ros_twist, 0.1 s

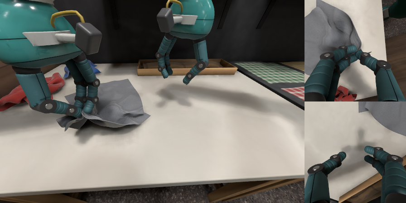R 443 -83 103, 5 1 -100, 68 74 5, 40, tips 0 -29 146, 12 28 147, -12 28 147. L 342 127 88, -5 2 -100, -93 36 5, 0, tips 0 8 145, 12 -5 145, -12 0 146. Base. Head -3 40. Camera 193 -4 222, 77 -4 -64, -5 -100 0

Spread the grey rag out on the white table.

right_twist: {linear: {x: -0.024, y: 0.036, z: -0.018}, angular: {x: -0.03, y: 0.02, z: 0.69}}
right_gripper: {position: 0.039}
right_thumb: {thumb_x: 0.000, thumb_y: 0.000, thumb_z: 0.000}
right_index: {index_x: 0.000, index_y: 0.000, index_z: 0.000}
right_middle: {middle_x: 0.000, middle_y: 0.000, middle_z: 0.000}
left_twist: {linear: {x: -0.002, y: 0.012, z: -0.013}, angular: {x: 0.02, y: -0.04, z: -0.31}}
left_gripper: {position: 0.000}
left_thumb: {thumb_x: 0.000, thumb_y: 0.000, thumb_z: 0.000}
left_index: {index_x: 0.000, index_y: 0.000, index_z: 0.000}
left_middle: {middle_x: 0.000, middle_y: 0.000, middle_z: 0.000}
cmd_vel: {linear: {x: 0.000, y: 0.000}, angular: {z: 0.00}}
head: {pan: 0.00, tilt: 0.00}
